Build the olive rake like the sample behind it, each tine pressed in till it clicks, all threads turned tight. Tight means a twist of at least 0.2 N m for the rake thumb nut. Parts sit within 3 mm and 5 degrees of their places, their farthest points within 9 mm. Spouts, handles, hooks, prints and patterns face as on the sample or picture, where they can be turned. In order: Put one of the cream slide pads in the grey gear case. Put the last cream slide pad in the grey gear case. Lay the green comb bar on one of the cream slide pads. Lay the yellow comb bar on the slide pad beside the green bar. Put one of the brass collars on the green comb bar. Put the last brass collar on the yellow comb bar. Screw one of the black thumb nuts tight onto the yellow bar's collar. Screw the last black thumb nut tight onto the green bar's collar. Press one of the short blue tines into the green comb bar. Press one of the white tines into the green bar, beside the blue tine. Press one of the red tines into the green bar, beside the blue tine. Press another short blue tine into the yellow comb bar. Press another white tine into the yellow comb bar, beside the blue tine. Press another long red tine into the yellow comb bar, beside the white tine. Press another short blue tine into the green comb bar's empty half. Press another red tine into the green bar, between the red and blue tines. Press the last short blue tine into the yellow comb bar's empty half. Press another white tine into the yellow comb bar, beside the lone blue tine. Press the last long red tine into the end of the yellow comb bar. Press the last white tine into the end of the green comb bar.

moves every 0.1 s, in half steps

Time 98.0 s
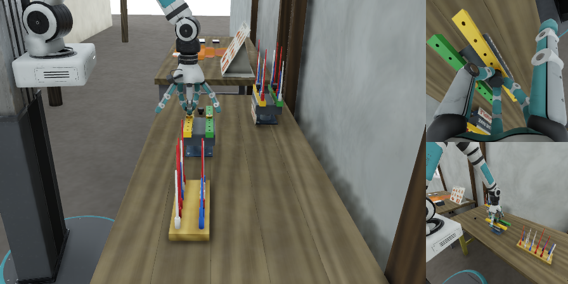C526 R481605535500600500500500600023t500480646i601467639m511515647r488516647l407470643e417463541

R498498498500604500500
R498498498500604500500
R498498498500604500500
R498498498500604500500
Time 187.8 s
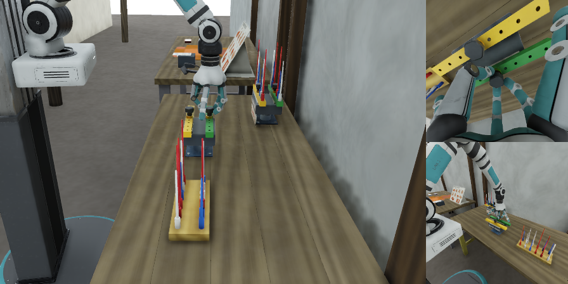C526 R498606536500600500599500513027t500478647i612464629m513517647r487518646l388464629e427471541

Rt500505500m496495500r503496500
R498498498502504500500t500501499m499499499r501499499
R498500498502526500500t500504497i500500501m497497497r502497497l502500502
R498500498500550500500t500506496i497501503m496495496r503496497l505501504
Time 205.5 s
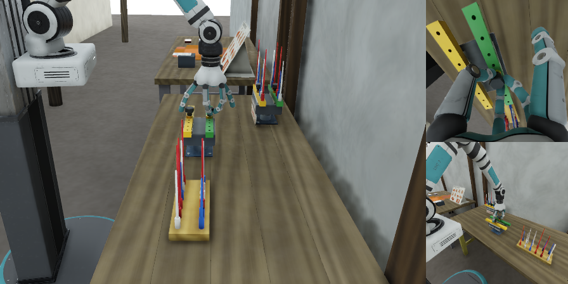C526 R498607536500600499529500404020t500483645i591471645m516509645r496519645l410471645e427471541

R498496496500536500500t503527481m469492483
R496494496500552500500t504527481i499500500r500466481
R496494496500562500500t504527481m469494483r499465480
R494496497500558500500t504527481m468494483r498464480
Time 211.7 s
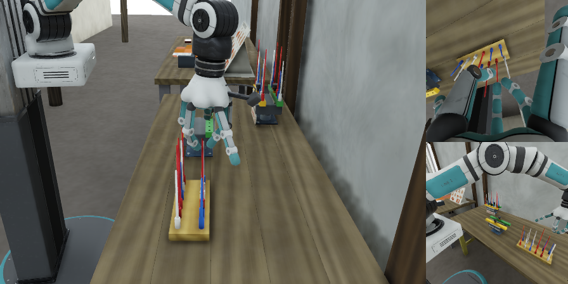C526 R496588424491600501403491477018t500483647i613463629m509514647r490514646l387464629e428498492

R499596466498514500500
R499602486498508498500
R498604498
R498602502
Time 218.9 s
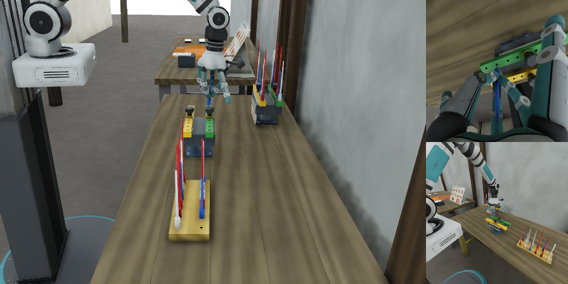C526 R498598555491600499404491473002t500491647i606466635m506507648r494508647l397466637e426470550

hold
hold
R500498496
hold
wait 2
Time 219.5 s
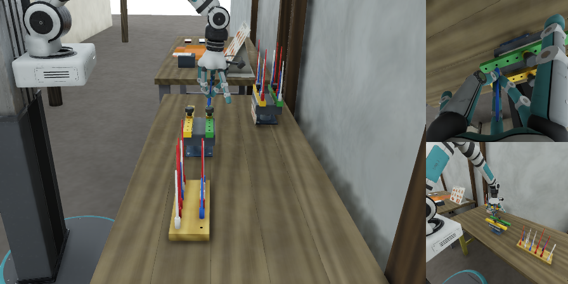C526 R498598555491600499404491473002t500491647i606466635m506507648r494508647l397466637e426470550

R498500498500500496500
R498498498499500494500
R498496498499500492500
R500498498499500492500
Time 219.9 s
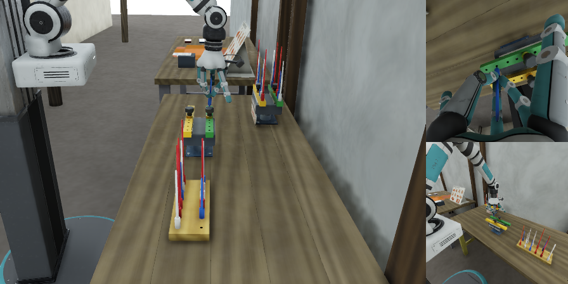C526 R498598555496600499404496474002t500491647i606466635m506507648r494508647l397466637e424469550

hold
hold
hold
R498500498
R498502500
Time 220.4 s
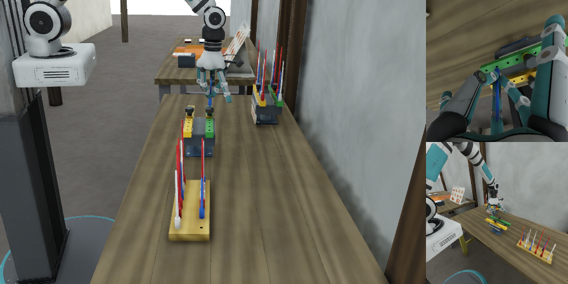C526 R498599555497600499404496474002t500491647i606466635m506507648r494508647l397466637e424468550

R498506500
R500510498
R498512498
R498512498
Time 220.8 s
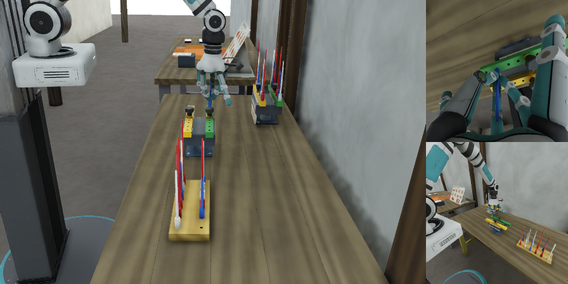C526 R498601555497600498404496474002t500491647i606466635m506507648r494508647l397466637e425469550

hold
hold
hold
hold
R496510498502500496500m497496497r502498499
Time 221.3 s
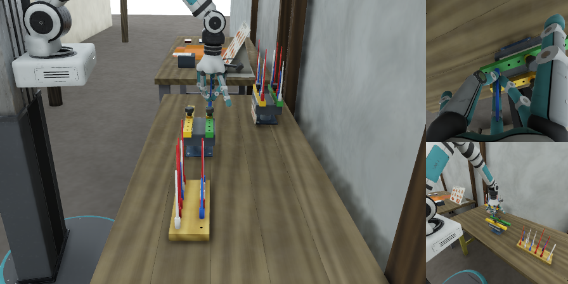C526 R498602555497600499404496474002t500491647i606466635m506507648r494508647l397466637e426470550

R494520499503500494500
R494520499i501499499m497496498
R496520498
R498526498500500500500l499500499
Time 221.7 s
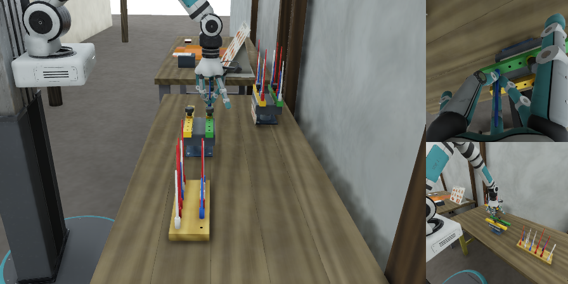C526 R498604555500600500404500473001t500492647i606465635m506507647r494508647l397466637e426470550

R498530498t500503499i501500499m497497498
R498528498
Rl499500499
Ri499500501
hold
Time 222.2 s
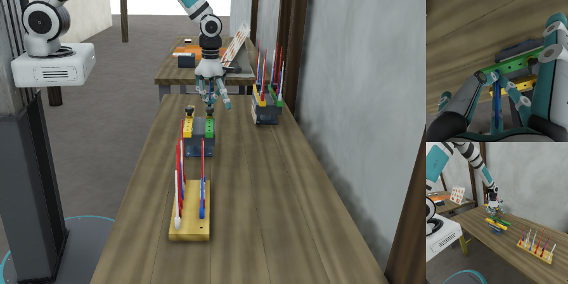C526 R498605555500600500404500473001t500492647i607465634m505507647r494507647l396466636e427470550

R498526500t500502499i499500501
R498514500i502500499
R498502500
R498490498
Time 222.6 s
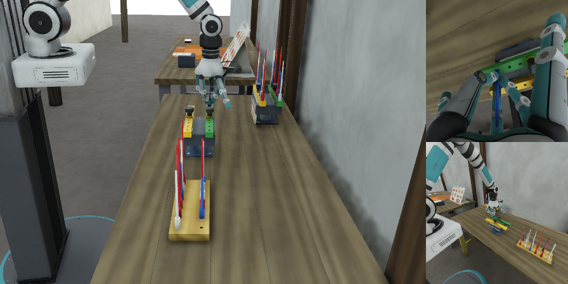C526 R498604555500600500404500473002t500492647i607466635m506507647r494508647l396466636e426470550

R498480498l499500500
R498482500
hold
R498494498i502499498l500500499
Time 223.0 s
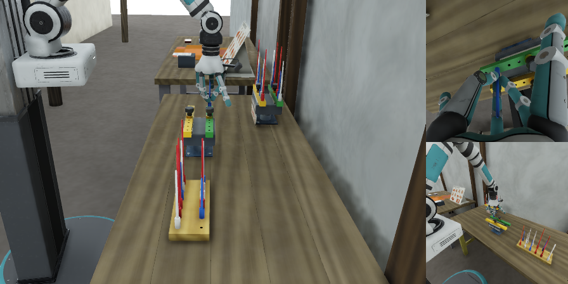C526 R498602555500600500404500473003t500492647i607466635m507508648r494508647l394466635e425469550

Rl498499498
Rt500502499i501499499m497497498r502498499l498499499
R498494498t500501499i501500499m499499499r501499499l499500500
R498490498t500499500i501500500m500501500r500501500l502501502
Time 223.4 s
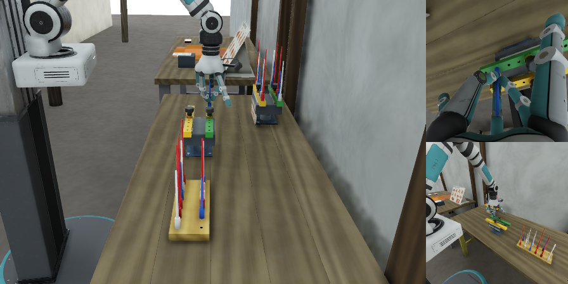C526 R498602555500600500404500473003t500491647i606466635m506508648r494508648l392465634e424469549

R498476500m501501500
R498458498t500499500m501501500r499501500
R498430496t500499500i501500500m501501500r499501500
R497412492t500497500m502503500r498503500l499500499
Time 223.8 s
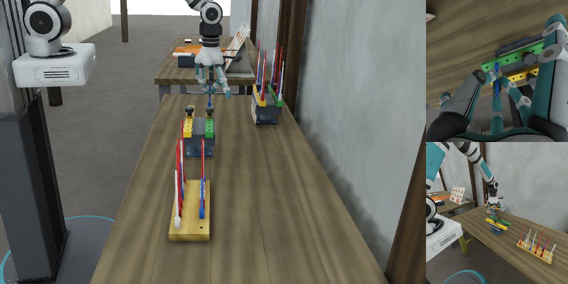C526 R498593555500600500404500473006t500490647i607466634m508509648r493510648l394466636e419465549

R498418476t500494499i503499497m503505499r497505499l496499497
R497438454500498500500t500494499i504498496
R497470428i504498497
R497496406500498500500r499501500l496498497
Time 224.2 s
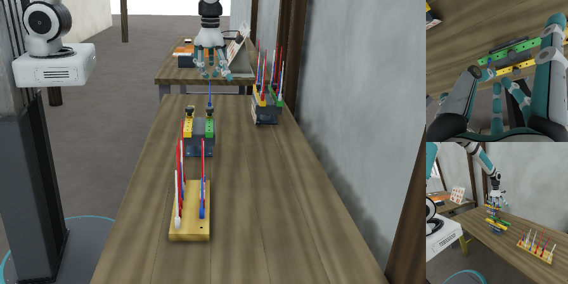C526 R497579545500600500404500472017t500484646i608465634m510513647r490514646l392466634e412461545

R496510394500496500500i504499496l496498497
R495516392i504499496l496498496
R493518392500498500500
R493518392500496500500
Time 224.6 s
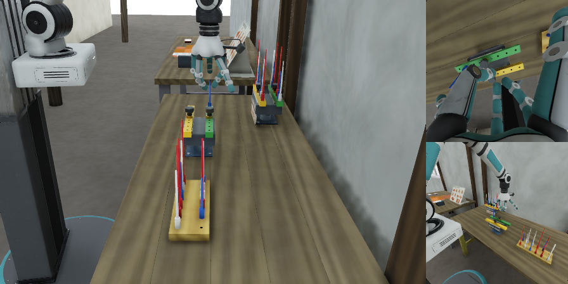C526 R497582525500600500404500471018t500483646i612464630m511514647r490514647l389464631e414462537

R495516390l498499498
R495518390498498500500
R495518392498498500500
R493518392498496500500l499500499
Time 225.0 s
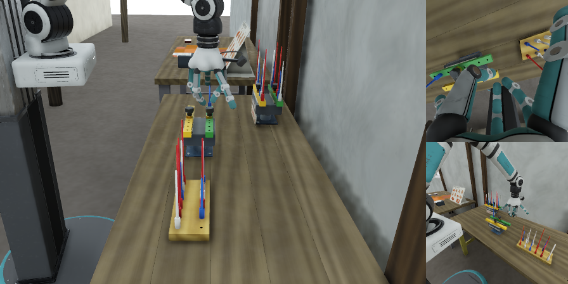C526 R496587498500600501405500468018t500483646i613464629m511514647r490514647l388463629e418466527

R493516392
R496516394498498500500
R496518394498498498500
R494520398500496498500
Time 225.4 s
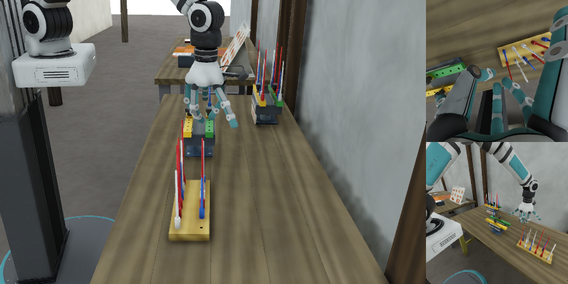C526 R496590477499600500406500466018t500483646i613464629m511514647r490514647l389464631e421473516

R494524416
R496532440
R499552470
R499574492498500500500
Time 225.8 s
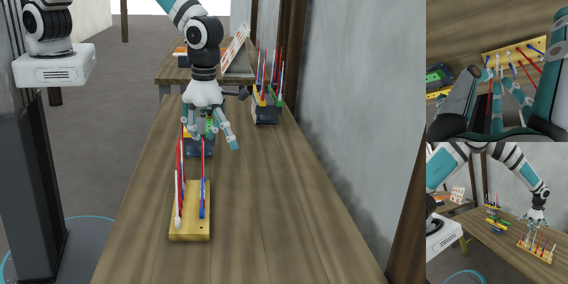C526 R495597460500600501406500465018t500483646i613464629m511514647r490514647l389464631e425480508

R498592502
R498594502
R496576502
R496552502
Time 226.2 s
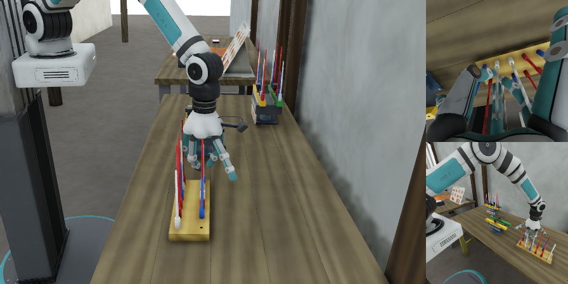C526 R495619460499600500406500465018t500483646i613464629m511514647r490514647l389464631e431490504

R498524502
hold
R498498502
hold
hold
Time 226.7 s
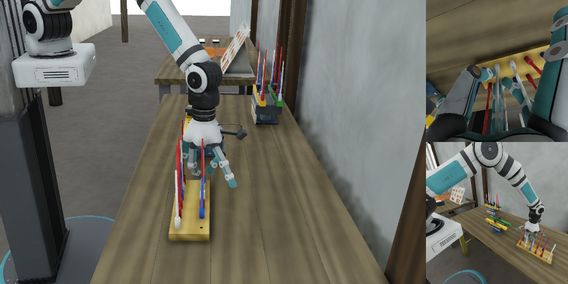C526 R495622460500600500406500465018t500483646i613464629m511514647r490514647l389464631e432492503

hold
R496496502
hold
hold
R498498502
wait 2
R498502500t500503500m497497499r502497500
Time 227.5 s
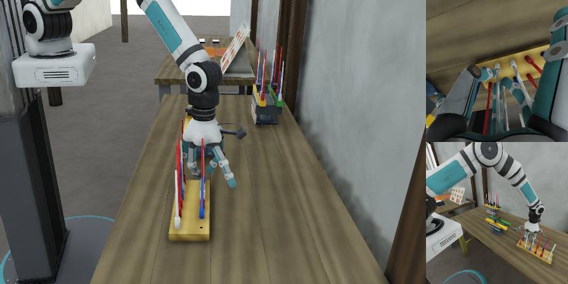C526 R495622460500600500406500465018t500483646i613464629m511514647r490514647l389464631e432492503

R500508500t500504500m496495499r503496500
Rt500504500r503496500
Rt500504500m497496500r503496500
Rt500504500m497496500r503496500
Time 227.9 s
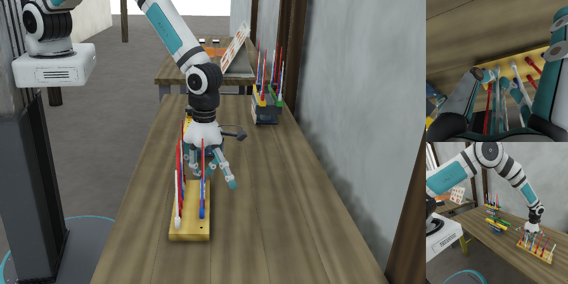C526 R495623460500600500406500465008t500488646i613464629m507509647r493510647l389464631e433492503

Rt500504500m497496500r503495499
Rt500504500m497497500r505494501
Rt500505500m499500499r503497501
Rt500502498i499500501m497497497r503497496l499500499
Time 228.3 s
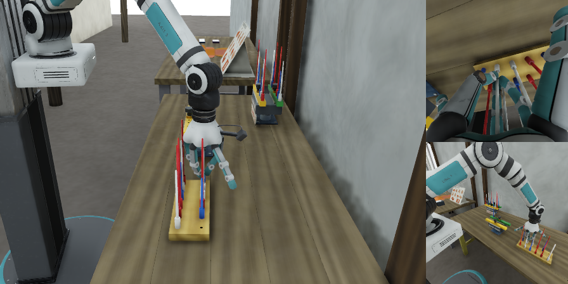C526 R495623460500600500406500465002t500491647i613464629m506508648r494507650l389464631e433492503

R498496502i496501504m497496497r503497495l501501501
R498490502t500502497i495501504l502501502
R498474500i494502505m497497498l502501502
R498454500i494502505l502500501
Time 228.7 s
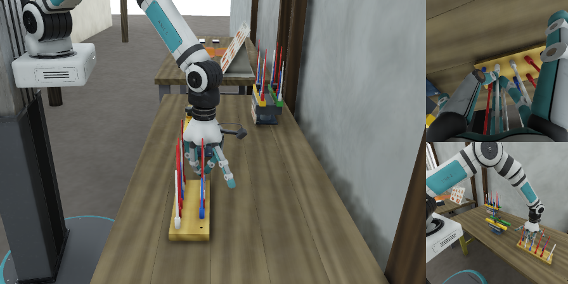C526 R495622460500600500406500465002t500491646i609464633m506507647r494507647l392465633e432491503

R498428502i495502504
R498406502500498500500
R497396508500494500500t500503499i497501502l504501503
R496396519500488500500
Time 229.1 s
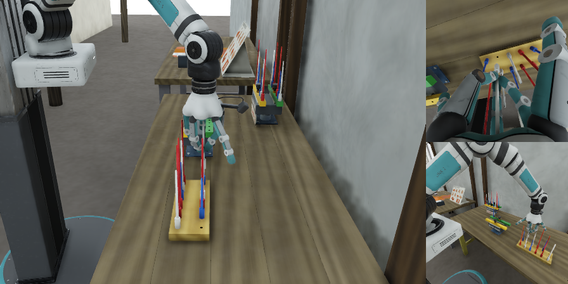C526 R495603461500600500407500463002t500491646i603467637m506507647r494507647l394465635e426481508

R492402539500480500500
R488412557500472500500
R485432576500470500500
R483450590500470502500
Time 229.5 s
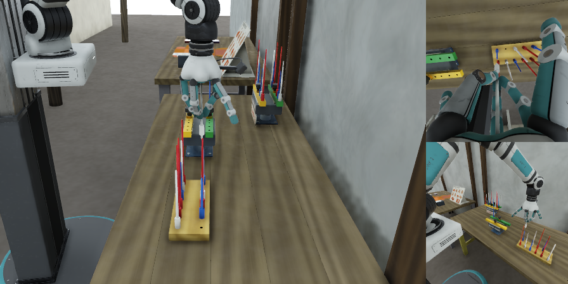C526 R493584472501600499416500446002t500491646i602467638m506507647r494507647l397466638e417469518

R482468600500470502500
R482482604502470500500
R480488604502468500500
R480488604502468500500
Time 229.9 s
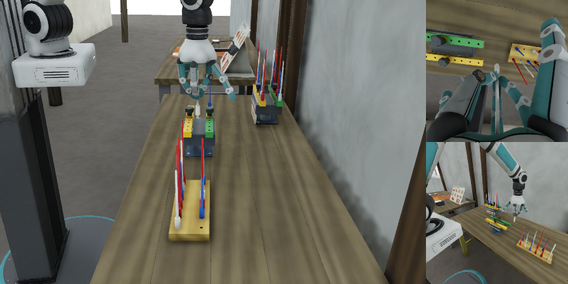C526 R489579495500600499431500428002t500491646i602467638m506507647r494507647l397466638e410461529

R480488604502470500500
R480490602500470500500
R480490602500470502500
R480488604502470502500
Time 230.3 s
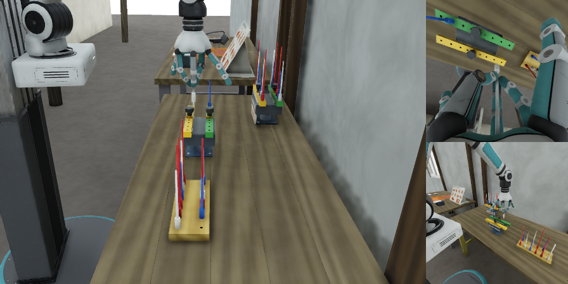C526 R485577518500600499450499414002t500491646i602467638m506507647r494507647l397466638e403457538

R482488604502470500500
R486490604502470500500
R496490603502470500500
R508490602502470500500
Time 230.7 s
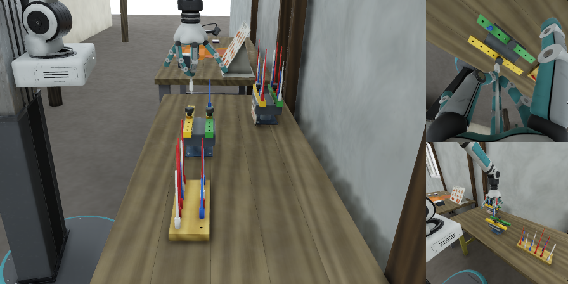C526 R483575542500600499471499404002t500491646i602467638m506507647r494507647l397466638e399455545

R527490592502470500500
R546494576502472500500
R554512557502474500500
R552534539500478500500
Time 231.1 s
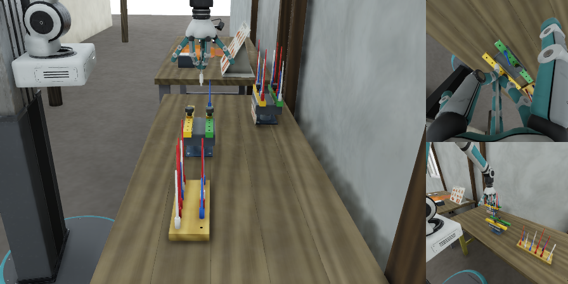C526 R492575559500600500492500400002t500491646i602467638m506507647r494507647l397466638e406458550

R536560523500484500500
R519576512502490500500
R508568503
R500550498
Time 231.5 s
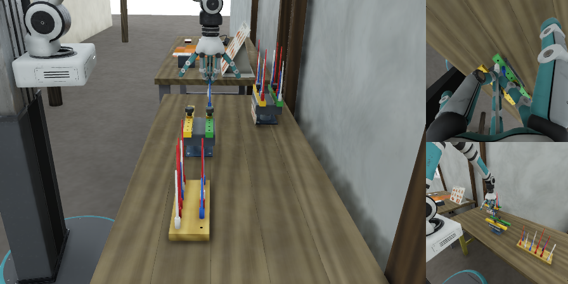C526 R498590563499600500501500400002t500491646i602467638m506507647r494507647l397466638e418464552

R498524496
R498506498
hold
R498498498
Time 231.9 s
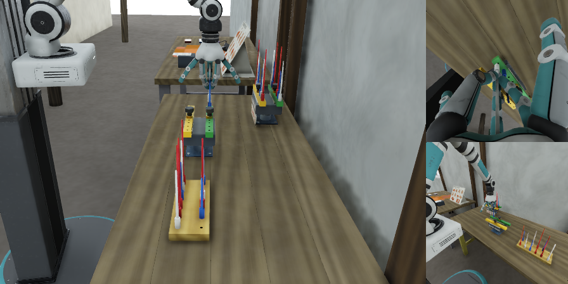C526 R497593563500600500501500400002t500491646i602467638m506507647r494507647l397466638e420465552

hold
hold
R500498496
R499498494
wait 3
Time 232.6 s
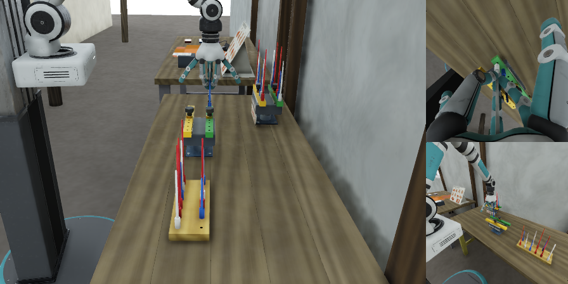C526 R498593562500600500501500400002t500491646i602467638m506507647r494507647l397466638e420465552

R498502496t500503498m498498499l501501501
R500504496
R500504496
R498504496
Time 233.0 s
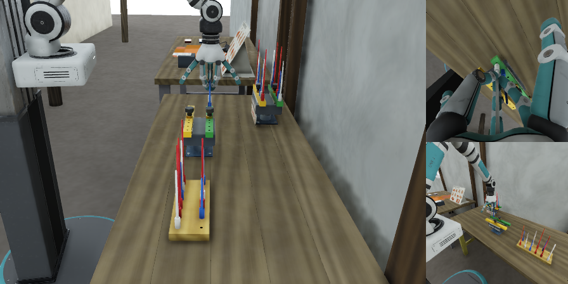C526 R498594562500600500501500400002t500491646i602467638m506507647r494507647l398467638e420466552

R498508498
R498508498
R500508498
R498508498
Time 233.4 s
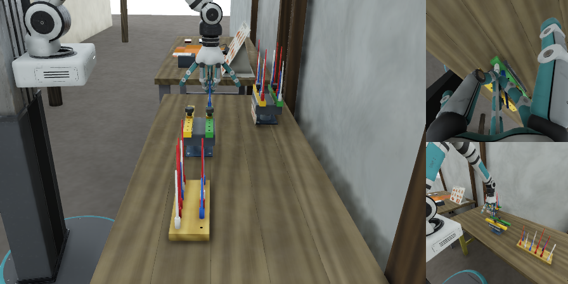C526 R498596562500600500501500400002t500491646i602467638m506507647r494507647l398467639e421467552

hold
R498500498
hold
hold
hold
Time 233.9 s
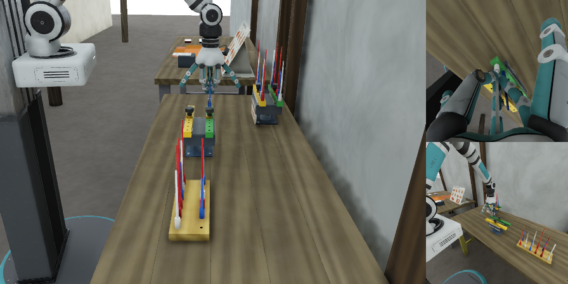C526 R498597562500600500501500400002t500491646i602467638m506507647r494507647l398467639e422467552

R498510500
R498522502m498499499l499499499
R500524502t500502499i501500500
R498524500i501500499l498499498
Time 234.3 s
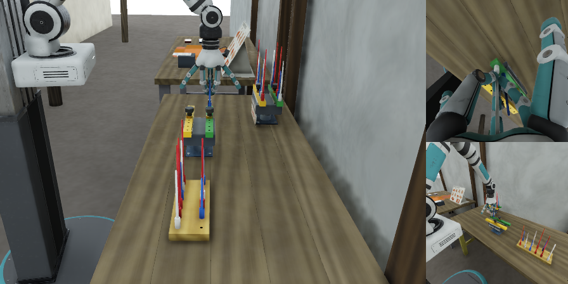C526 R498599562500600500501500400002t500491646i603467638m505507647r494507647l398467638e423468553

R496526498i501500499m498497498r503498498
R496522498i501499499
R498512498i502499499l498500499
R498500498
